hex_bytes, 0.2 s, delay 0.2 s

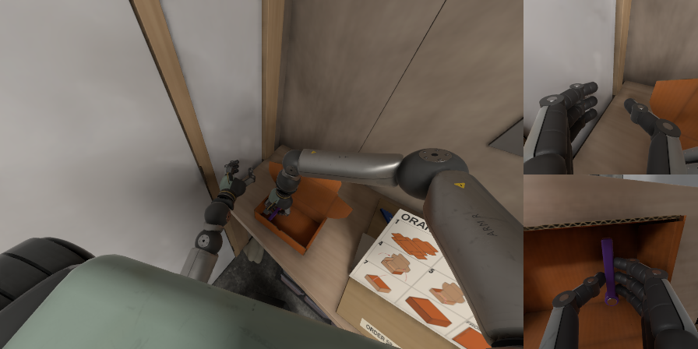R 65 673 366, -9 99 7, -77 -12 63, 9, tips 0 -15 145, 23 12 146, 0 12 146, -23 12 146. L -76 522 465, 24 19 95, 96 6 -26, 39, tips 0 29 145, 23 -28 147, 0 -28 147, -23 -28 147. Base. Camera 718, 0 77 64, 100 0 0

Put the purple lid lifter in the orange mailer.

8007F784D800800800FFF800800800800800800800800800800800800800800800800800800AFE800800800800800800800800800800800800800800800
